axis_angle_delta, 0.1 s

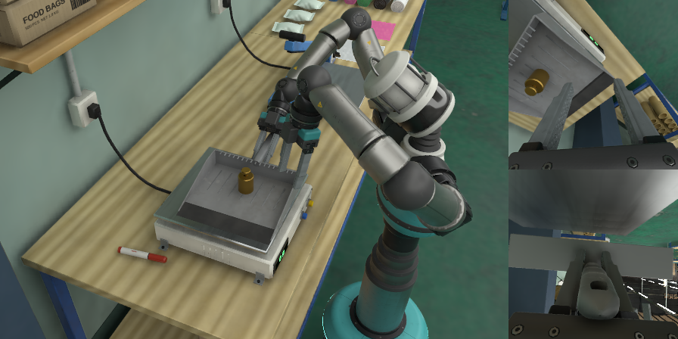R 413 -78 198, 43 76 -49, -87 50 0, 22. L 370 105 308, 17 6 -98, -35 94 0, 55. Camera 558 938 1042, -10 -76 -65, -99 12 1

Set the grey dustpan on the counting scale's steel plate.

right position: 0.8 -4.1 -0.9; rotation: 0.80 -0.53 -0.29 1.4; gripper: 0.0
left position: -1.6 1.0 0.3; rotation: 0.24 0.89 0.39 0.4
